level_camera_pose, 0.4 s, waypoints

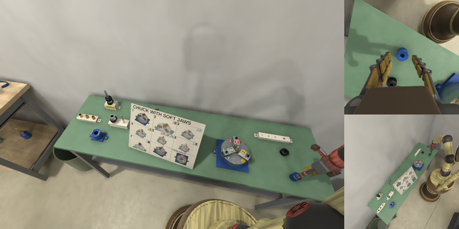R 684 838 225, 1 100 1, -95 1 -31, 60. Base. Camera 922, 0 81 59, 100 0 0
R671709306501600501405501469060 B500500500

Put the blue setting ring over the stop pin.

R670718307501600500405501468060
